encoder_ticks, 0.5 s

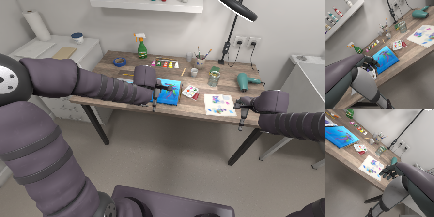R joints -6 9 -16 133 -106 8 87, 553 -268 202, 0 0 -100, 100 0 0, 114, tips 15 -24 137, 21 109 141, 4 109 141, -13 110 136, -28 111 118. L joints 13 16 27 129 -92 30 86, 578 136 227, 0 0 -100, -100 0 0, 114, tips 15 24 137, 21 -109 141, 4 -109 140, -13 -110 136, -28 -111 118. Torso joints 500. Camera 49 13 791, 64 11 -76, 17 -99 0
1981,2147,1861,3567,846,2136,3035,114,15,-24,137,21,109,141,4,109,141,-13,110,136,-28,111,118,2191,2234,2351,3521,1001,2386,3030,114,15,24,137,21,-109,141,4,-109,140,-13,-110,136,-28,-111,118,500

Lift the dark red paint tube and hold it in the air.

1999,2150,1869,3567,800,2131,3074,114,15,-24,137,21,109,141,4,109,141,-13,110,136,-28,111,118,2193,2236,2348,3523,988,2383,3041,114,15,24,137,21,-109,141,4,-109,140,-13,-110,136,-28,-111,118,448
